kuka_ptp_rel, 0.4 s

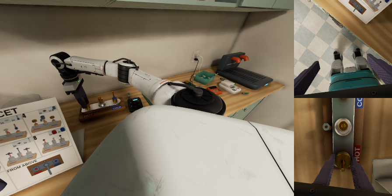R joints 83 40 -72 55 -102 98 161, 592 -377 90, 0 0 -100, -54 84 0, 40. L joints 126 19 -81 103 -52 100 -89, 304 29 324, 0 0 -100, 0 -100 0, 128. Torso joints 395. Base. Head -71 39. Camera 97 -81 495, 25 -73 -63, -95 -32 0

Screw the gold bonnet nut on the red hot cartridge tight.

R: PTP_REL {A1 0.03, A2 -0.01, A3 0.21, A4 -0.21, A5 0.15, A6 0.16, A7 2.47}
R: GRIP(50.1)
